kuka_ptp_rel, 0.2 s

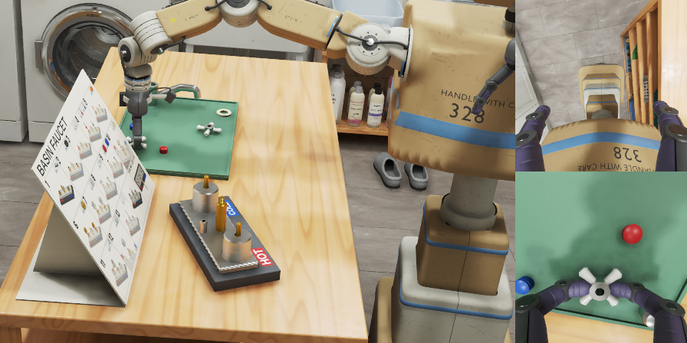R joints 36 109 -88 55 -52 41 34, 18 -783 874, 0 0 -100, 96 29 0, 18, tips 0 -19 130, 0 16 130. L joints 165 -12 -120 81 -41 77 -70, 284 -8 1186, 0 0 -100, 0 -100 0, 126, tips 0 75 146, 0 -74 147. Torso joints 467. Base. Camera 1752 -336 1810, -87 -8 -48, -13 99 8

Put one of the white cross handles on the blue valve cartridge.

R: PTP_REL {A1 -1.89, A2 2.39, A3 3.95, A4 3.56, A5 -1.81, A6 -1.12, A7 -0.93}
R: GRIP(3.3)
L: PTP_REL {A1 0.00, A2 0.06, A3 0.01, A4 0.07, A5 -0.01, A6 -0.04, A7 -0.01}
